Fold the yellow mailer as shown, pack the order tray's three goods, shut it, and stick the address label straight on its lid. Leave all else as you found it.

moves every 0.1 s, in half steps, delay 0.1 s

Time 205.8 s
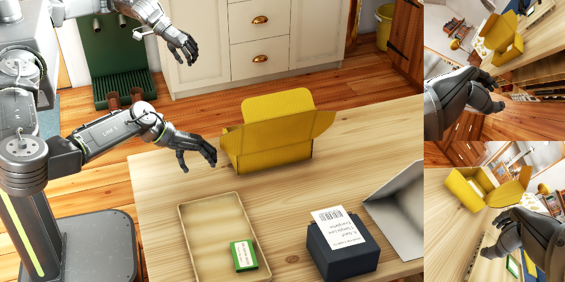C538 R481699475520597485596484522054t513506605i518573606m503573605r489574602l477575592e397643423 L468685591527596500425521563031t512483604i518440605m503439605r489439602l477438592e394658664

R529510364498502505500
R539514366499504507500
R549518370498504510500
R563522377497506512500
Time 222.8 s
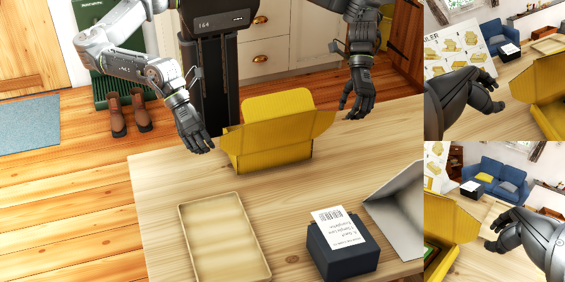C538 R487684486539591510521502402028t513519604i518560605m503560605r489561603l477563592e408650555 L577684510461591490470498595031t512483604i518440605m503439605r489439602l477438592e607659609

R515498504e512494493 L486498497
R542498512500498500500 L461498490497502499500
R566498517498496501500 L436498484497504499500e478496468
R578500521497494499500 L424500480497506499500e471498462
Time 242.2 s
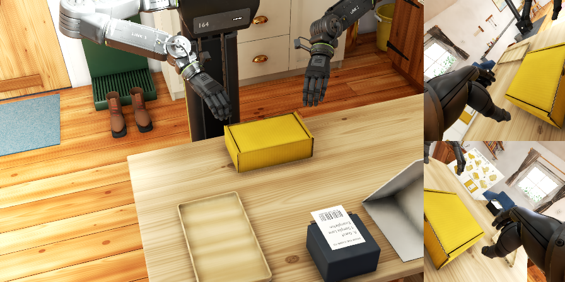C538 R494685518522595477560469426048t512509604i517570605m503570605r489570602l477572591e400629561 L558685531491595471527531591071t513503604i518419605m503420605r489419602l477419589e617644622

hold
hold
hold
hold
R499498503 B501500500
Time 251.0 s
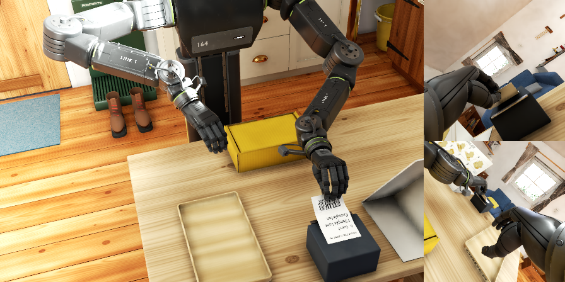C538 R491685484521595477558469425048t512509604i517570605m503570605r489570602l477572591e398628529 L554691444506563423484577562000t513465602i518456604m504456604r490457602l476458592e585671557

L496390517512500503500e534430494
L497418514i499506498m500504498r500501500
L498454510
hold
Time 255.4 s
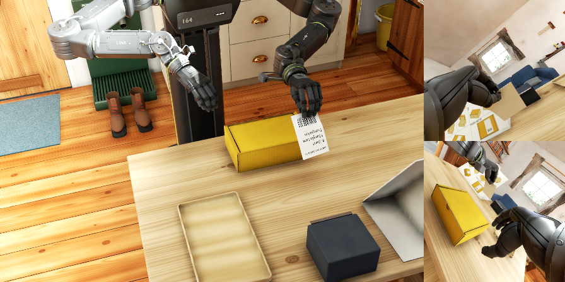C538 R486686528520596481569472433048t512509604i517570605m503570605r489570602l477572591e387648569 L545677501508569428478572566000t513465603i517456605m503457604r490458602l477459592e579662611

R528510449510464518500 L398508587510510502500
R530510448510464518500 L396508588510510502500
R530510448510464518500 L401508584510510502500
R528508449508464518500 L428506561507508501500
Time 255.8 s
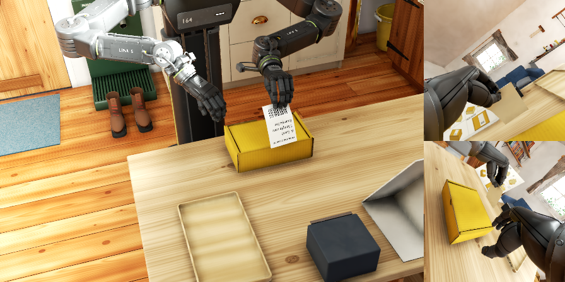C538 R491688519512599491584485447048t512509604i517570605m503570605r489570602l477572591e396644563 L527678515504572431481568570000t513465603i517456605m503457604r490458602l477459592e579664612

R528508449508464518500
R528508449508462518500 L487500514
R528510453510464518500 Le501492497
R522506469507474510500
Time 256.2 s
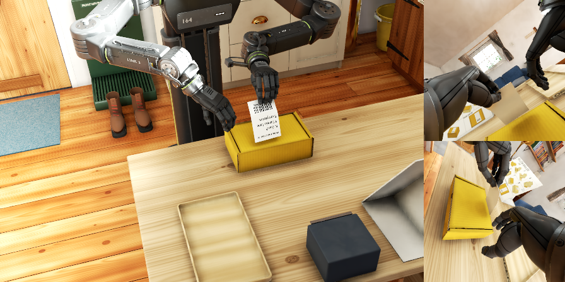C538 R495690510502600499594497466048t512509604i517570605m503570605r489570602l477572591e410645558 L522679519502573432482567572000t513465603i517456605m503457604r490458602l477459592e578665612

R512502486502486506500
hold
Lt500493498m501506497r500501500
hold
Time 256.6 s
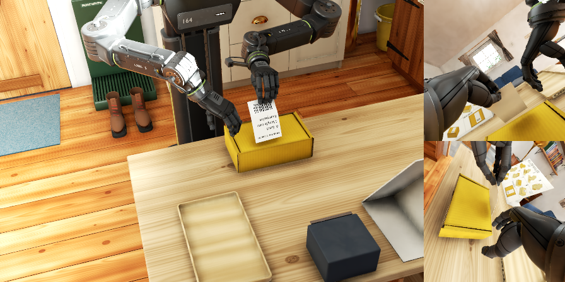C538 R496691508500600500596500472048t512509604i517570605m503570605r489570602l477572591e414645557 L522679519502573432483567572000t513466603i517456605m503457604r490458602l477459592e579664611

hold
L502508495501508502500
L504514490499514503500t500491497i500507498l500501500
L507520491499514503500
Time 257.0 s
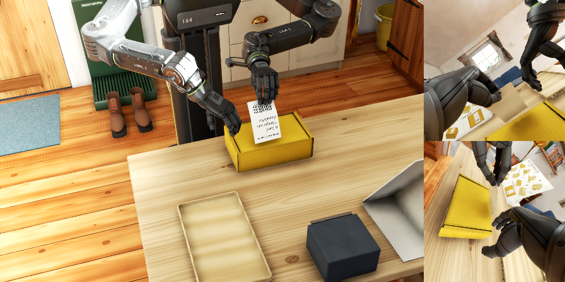C538 R496691508500600500596500472048t512509604i517570605m503570605r489570602l477572591e414645557 L522680518499574432485567573000t513466604i518457605m504458604r490459602l477459592e579665612

L504520498
L498520512
L494522527
L491526534
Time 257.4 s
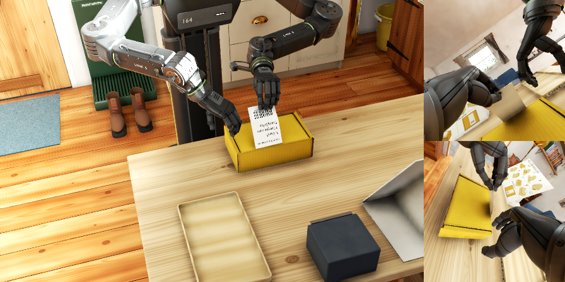C538 R496691508500600500596500472048t512509604i517570605m503570605r489570602l477572591e414645557 L523683518496573432487567573000t513466604i518457605m504458604r490459602l477460592e580666613

L492528536
L493532534
L494534531e504518514
L493536529e501518513
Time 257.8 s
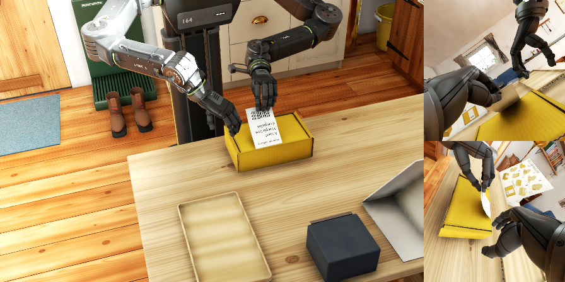C538 R496691508500600500596500472048t512509604i517570605m503570605r489570602l477572591e414645557 L521689524496573432487567573000t513466604i518457605m504458604r490459602l477460592e581671617

R508500503 L494538527e501518513
R541510509500492500500 L495540524
R579522512500484500500e577512491 L496542521
R607530515500476500500e605516492 L498542516
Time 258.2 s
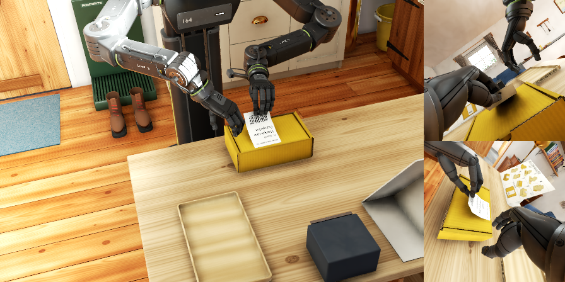C538 R502692509500600500597500476048t512509604i517570605m503570605r489570602l477572591e419646556 L520696528496573432487567573000t513466604i518457605m504458604r490459602l477460592e581674619

R616534516500476500500 L499542513
R606540518498480501500 L499530509
R586544518497486499500
R556540513
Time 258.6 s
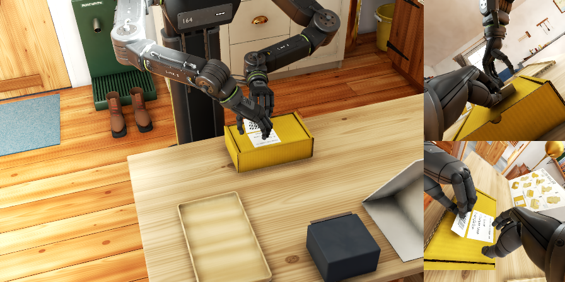C538 R520699511499600500599501488048t512509604i517570605m503570605r489570602l477572591e438650556 L520701530496573432487567573000t513466604i518457605m504458604r490458602l477459592e580677621

R532536508 L498502501t500490496r500502499l500501499
hold
R503512503
R499506503
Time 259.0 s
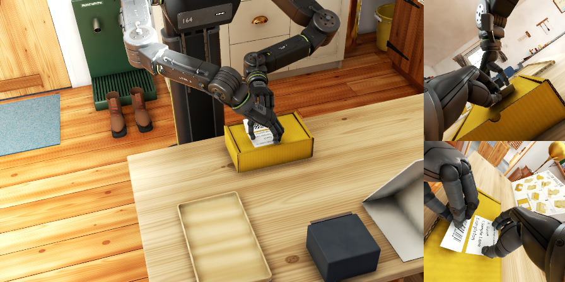C538 R524703512500600500599500489047t512509604i517569605m503568605r489570602l477572591e442652557 L520701530496573432487567573000t513467604i518458605m504458604r490458602l477460591e580677621

hold
Rm500502501
Ri501501500
Rm500503501 Lt500494499i499503499m500503499
Lt499500500i500501500m500501500r500501500
Rm501504501 Lt500501500i500499500m500499500r500499500l500499500
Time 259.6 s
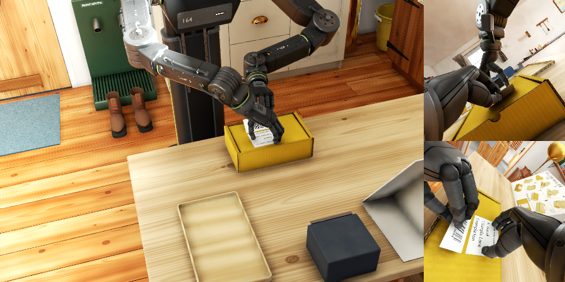C538 R524703512501600499599499489047t512509604i518570605m503568605r489570602l477572591e442652557 L520701530496573432487567573000t512467604i518458605m504458604r490459602l477460591e580677621

Lt500502500i500498500m500498500r500498500l500498500
Lt500502500i500497500m500497500r500497500l500497500
Rm501505502 Lt500503500i500497500m500497500r500496500l500496500
Lt500509500i500491500m500491500r500493499l499491500
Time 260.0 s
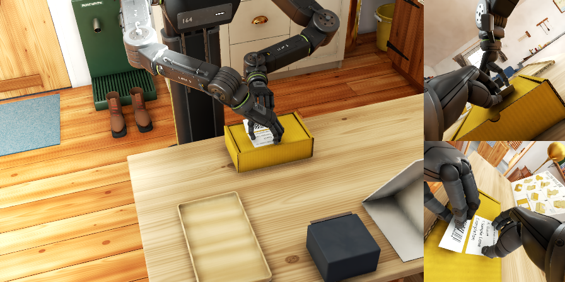C538 R524703512501600499599499489047t512509604i518570605m504568605r489570602l477572591e442652557 L520701530496573432487567573002t512470604i518455605m504455604r490456602l477457591e580677621

Rm500505502 Lt500510500i500491500m500491501r500492500l499489500
Lt500509500r500492501
Rm500506502 Lt500506500l500493501
Lr500497500
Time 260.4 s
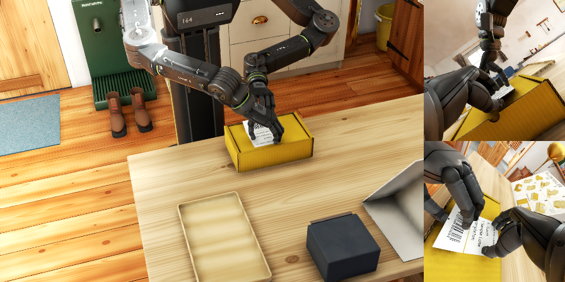C538 R524703512501600499599499489047t512509604i518570605m504568605r489570602l477572591e442652557 L520701529496573432487567573020t513479604i518446605m504446605r490446602l476446592e580677621

Rm500507502 Lm500499500
hold
Lt500502500
Rm500507501 Lt501500500
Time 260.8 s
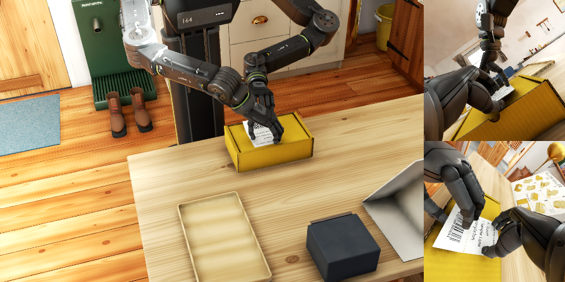C538 R524703512501600499599499489047t512509604i518570605m503569605r489570602l477572591e442652557 L520701530496573432487567573023t512481604i518446605m504445605r490445602l476444592e580677621

Rm500508501 Lt500498500
Lt500497500
L500492504t500497500
L498484512t500497500
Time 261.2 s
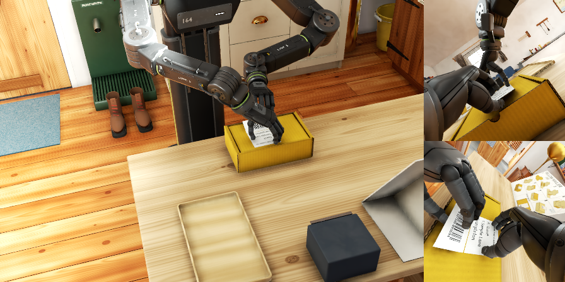C538 R524703512501600499599499489048t512509604i518570605m503569605r489570602l477572591e442652557 L520701530496573432487567573020t513478604i518446605m504445605r490445602l476444592e580677621

L495480524
Rm500508502 L492480536
L487486556e513500514
L483494568e510506518
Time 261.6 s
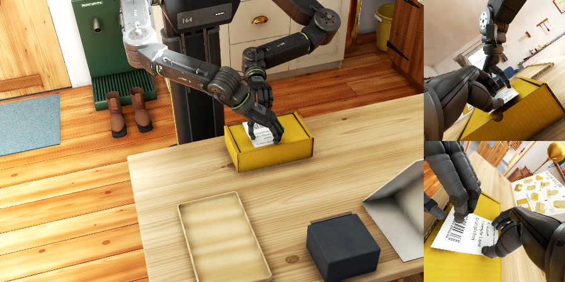C538 R524703512501600499599499489048t512509604i518570605m503569605r489570602l477572591e442652557 L519698534496573432487567573018t513476604i518446605m504445605r490445602l476444592e581677622

L483520562504494498500
Rm500508501 L482544545509486496500e475542508
Rm500508501 L484558524511484495500e462556508
L489560509509486496500e460560513
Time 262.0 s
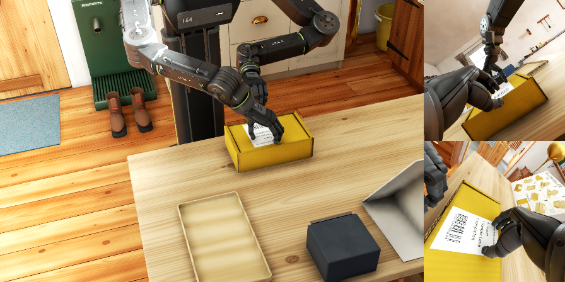C538 R524703512501600499599499489048t512509604i518570605m503570605r489570602l477572591e442652557 L516703544501576435484565575018t513476604i518446605m504445605r490445602l476444592e579682624

L497552497506490498500e465554519
R500506504 L501544491e472546521
R496506517 L503528492e483530516
R494506531
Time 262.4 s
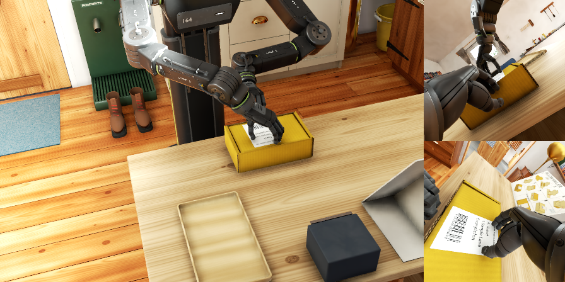C538 R524703512501600499599499489049t512509604i518570605m503572605r489570602l477572591e441652557 L515711543505577437481563575018t513476604i518446605m504445605r490445602l476444592e575690627

R489506541
R487508547m501503502
R487508547m501500501e468494496
R485508548m501497501
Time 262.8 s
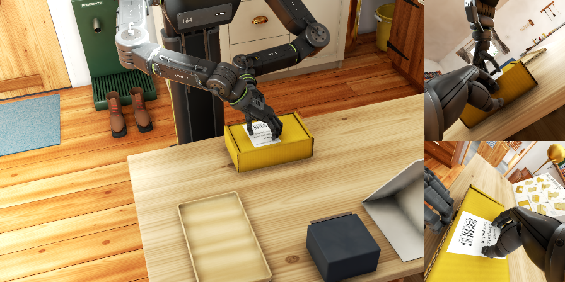C538 R522703519501600499599498489052t512509604i518570605m502579606r489570602l477572591e434652556 L515712543505577437481563575018t513476604i518446605m504445605r490445602l476444592e574691628

R486508549m502494501
R486508549m502492501
R485508548m502492500
R487508545m502492500
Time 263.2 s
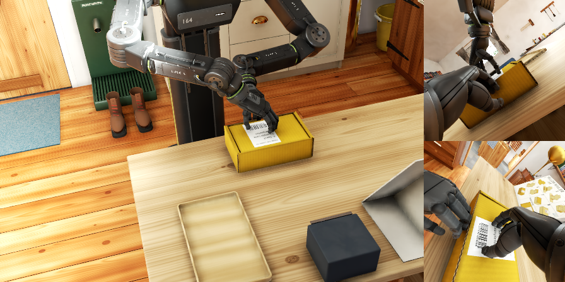C538 R521703526502600499599498489050t512509604i518570605m503574606r489570602l477572591e429650556 L515712543505577437481563575018t513476604i518446605m504445605r490445602l476444592e574691628

R490508533m501493500
R493506520m501494500
Rm501495500
hold
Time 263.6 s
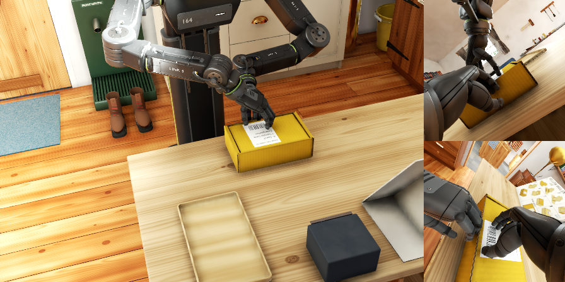C538 R520704530501600499599499489047t512509604i518570605m504569605r489570602l477572591e427650556 L516712543505577437481563575018t513476604i518446605m504445605r490445602l476444592e574691628

hold
R480470498501502502500t500497500i499502500m500500501r500502500l500503500 L522476517501506497500t500504500i499496500m500496500r500496500l501496500
R460436489498506501500t500493500i499506500m500506501r500507500l500504500e467464499 L549452529501510497500t500509500i499490500m500491500r500491500l501491500
R436418477493514499500i500506500m500508500e434450504 L579434532503516497500t500514500i500486500m500486500r500486500l500487500
R415424469490520496500m499506499 L596430526503518497500t500517500i500483500m500484500r500484500l500484499
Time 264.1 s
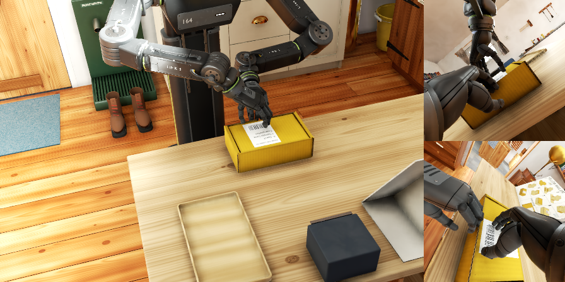C538 R516698528501600499599499487055t512505604i517574605m504572606r489575602l477576591e421645556 L520707545503578437484563576030t513482604i517439605m504439605r490439602l477437592e582686632

R401436462487526495500m499503499l500502500 L606430518505520496500t500514500i500487500m500487500r500487500l500487498
R395442458486526493500 L609432512507520495500t500508500
R394444456486528493500m500501500 L613434504513520495500e574392566
R394444456486528493500 L615434499517518495500e562386558
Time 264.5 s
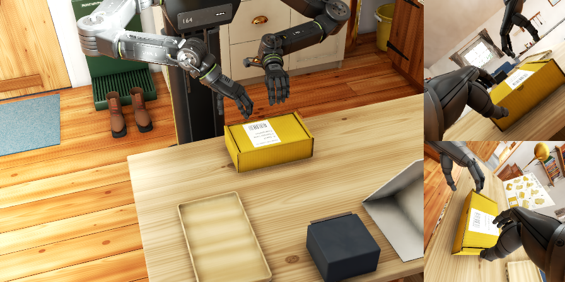C538 R500687522504599490596494473061t512502604i518576605m503576605r489577602l477577591e405640560 L538696548498580440495560580061t513497604i517424605m504424605r489424602l477423591e597670644

R394444456485528496500 L615434494519518494500
R400448460485526496500 L615434494519518494500
R429462472 L614436493519518494500
L610438492519516494500
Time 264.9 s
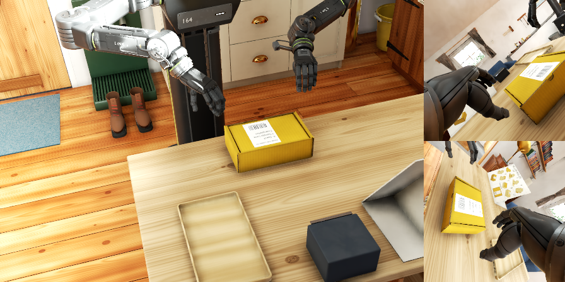C538 R485679515505598482591488461061t512502604i518576605m503576605r489577602l477576591e394638564 L555687547496586448505552585062t513498604i517424605m504424605r489423602l477423591e603656650

R488492497 L578452495512512497500
R498498501500502500500
hold
hold
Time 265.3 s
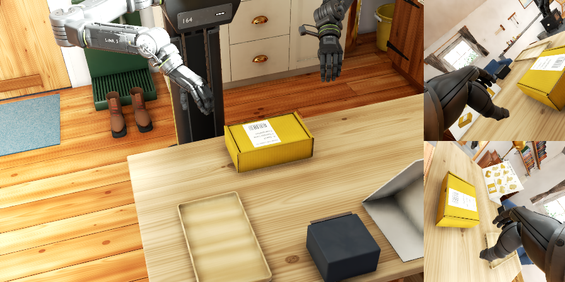C538 R480676512505598480589487457061t512502604i518576605m503576605r489577602l477576591e391638566 L570679546494589456513545588062t513498604i517424605m504424605r489423602l477423591e606646655

L499500503
hold
hold
hold
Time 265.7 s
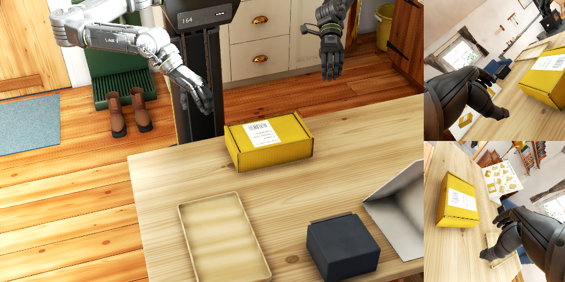C538 R480676513505598480589487457061t512502604i518576605m503576605r489577602l477576591e391638566 L570679546494590456513544589062t513498604i517424605m504424605r489423602l477423591e606646655

hold
hold
hold
hold
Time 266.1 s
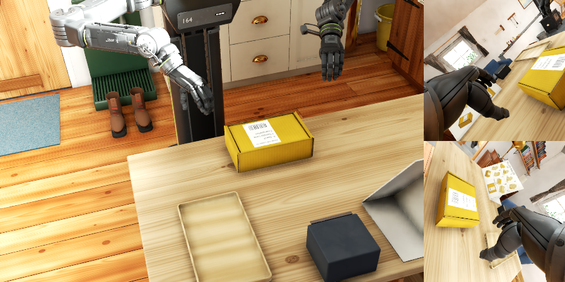C538 R480676513505598480589487457061t512502604i518576605m503576605r489577602l477576591e391638566 L570679546494590456513544589062t513498604i517424605m504424605r489423602l477423591e606646655

done
